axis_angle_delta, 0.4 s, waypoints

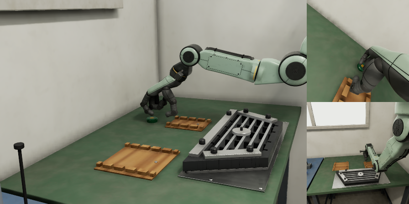R 770 -37 31, -1 0 -100, 99 -13 -1, 29, tips 22 23 129, 22 89 130, 8 53 89, -13 48 80. Base. Camera 387 1175 417, 31 -92 -25, -95 -31 -4

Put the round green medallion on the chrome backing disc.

position: 4.2 -3.1 -0.4; rotation: -0.39 -0.91 -0.10 0.7; gripper: 2.9; thumb: 0.0 0.0 0.0; index: 0.0 0.0 0.0; middle: 0.0 0.0 0.0; ring: 0.0 0.0 -0.1
base: 0.0 0.0 0.0
